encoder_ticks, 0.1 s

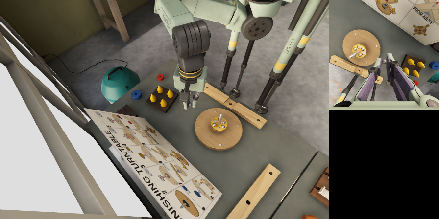R joints 50 110 -74 106 -67 99 30, 670 56 164, 1 -1 -100, 51 -86 1, 12. Torso joints 567. Base. Camera 914 292 661, -27 -47 -84, -73 67 -14
2616,3301,1209,3253,1290,3179,2390,12,567,0,0,2048

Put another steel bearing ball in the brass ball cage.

2552,3294,1216,3273,1296,3180,2421,8,567,0,0,2048
